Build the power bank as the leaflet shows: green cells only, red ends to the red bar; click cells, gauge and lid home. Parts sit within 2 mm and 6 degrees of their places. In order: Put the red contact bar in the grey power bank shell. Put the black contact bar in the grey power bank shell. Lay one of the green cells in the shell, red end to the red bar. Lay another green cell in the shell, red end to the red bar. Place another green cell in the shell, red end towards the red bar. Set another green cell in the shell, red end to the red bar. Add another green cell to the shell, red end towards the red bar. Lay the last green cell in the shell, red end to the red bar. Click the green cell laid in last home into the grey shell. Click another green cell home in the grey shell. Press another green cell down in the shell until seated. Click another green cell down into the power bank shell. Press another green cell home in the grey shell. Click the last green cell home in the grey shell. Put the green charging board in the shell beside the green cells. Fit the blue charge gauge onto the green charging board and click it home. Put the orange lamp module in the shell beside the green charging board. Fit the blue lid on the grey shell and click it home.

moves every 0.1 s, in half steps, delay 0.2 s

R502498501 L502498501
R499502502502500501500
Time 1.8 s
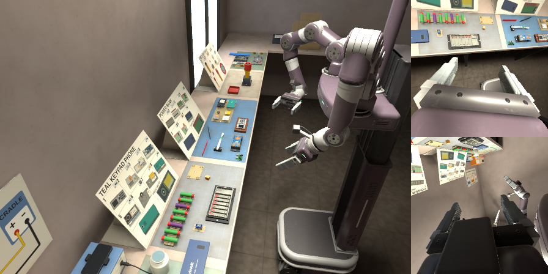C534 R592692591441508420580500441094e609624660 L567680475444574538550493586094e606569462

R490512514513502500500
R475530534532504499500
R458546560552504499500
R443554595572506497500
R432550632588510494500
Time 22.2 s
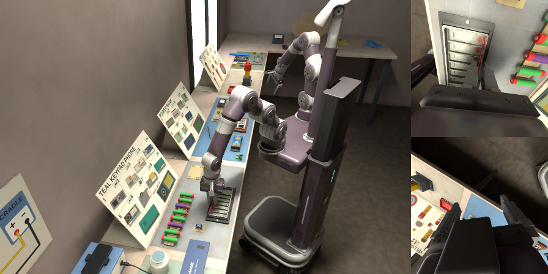C534 R602718712487592537534539415094e627619641 L499744483500600500403500522016e533632514

L454444574480494531500
L450458595483492535500
L454474607492494531500
L461486613504494522500
L466494617510496514500
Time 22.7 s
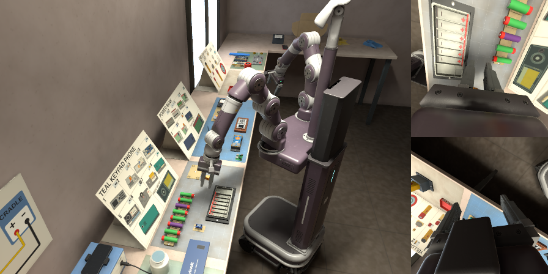C534 R603719712487592537534539415094e627619641 L489730500476596486404479519024e541620532

L470498623514496509500
L472500625515496505500
L474498626516496503500
L476500626516498503500
L482500626516498501500
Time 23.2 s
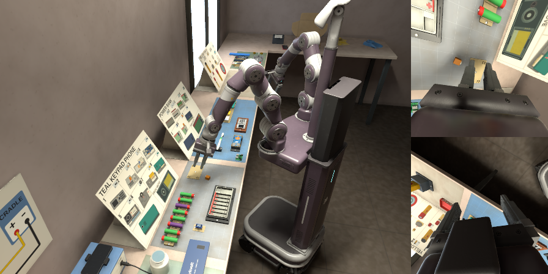C534 R602719712487592537534539415094e627619641 L481728532467594493406468512024e540619544

L492500627517496499500
L505500627517496499500
L518500625517496499500
L532498621518496497500
L542498620518496495500
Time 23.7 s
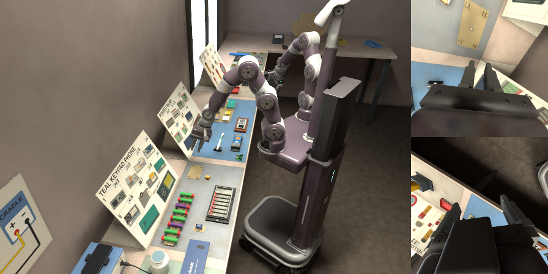C534 R602719712487592537534539415094e627619641 L479729564467594504406467505024e540619556

L549500620516496495500
L551502618515496492500
L552502617514496490500
L550508616509496484500
L547518617502496480500
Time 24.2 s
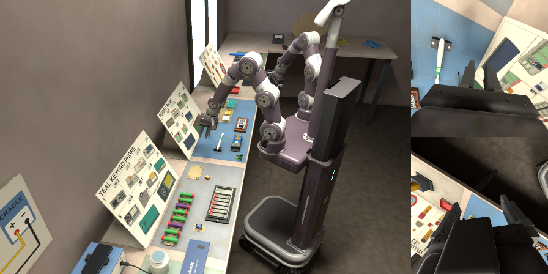C534 R603719712487592537534539415094e627619641 L488728592470594514405470497024e543619564

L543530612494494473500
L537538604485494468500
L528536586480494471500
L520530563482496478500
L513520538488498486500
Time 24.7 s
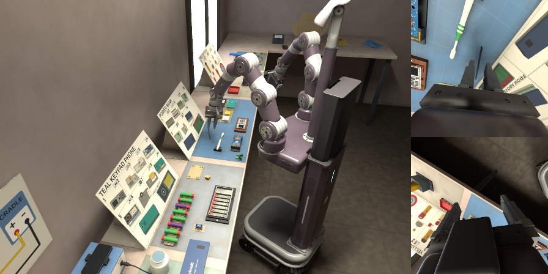C534 R603719712487592537534539415094e627619641 L501735624491599508401492491024e538630587

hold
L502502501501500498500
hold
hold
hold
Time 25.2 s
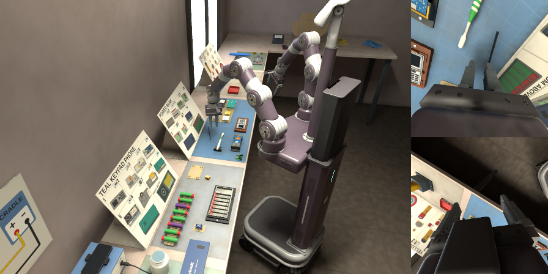C534 R603719712487592537534539415094e627619641 L503739631500600500400500490024e536635592

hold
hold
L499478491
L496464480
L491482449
